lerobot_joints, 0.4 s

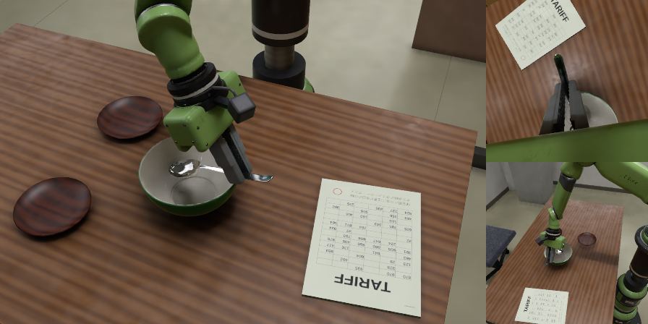R joints -46 59 101 50 34 36, 229 377 769, -26 33 -91, 80 60 -1, 10. Camera 396 833 1296, -24 -66 -71, -93 37 -3
{"j1.pos": -45.8, "j2.pos": 59.1, "j3.pos": 100.7, "j4.pos": 49.6, "j5.pos": 34.2, "j6.pos": 36.1, "grip.pos": 9}

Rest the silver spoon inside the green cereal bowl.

{"j1.pos": -43.0, "j2.pos": 63.6, "j3.pos": 99.7, "j4.pos": 59.8, "j5.pos": 39.0, "j6.pos": 20.6, "grip.pos": 0}
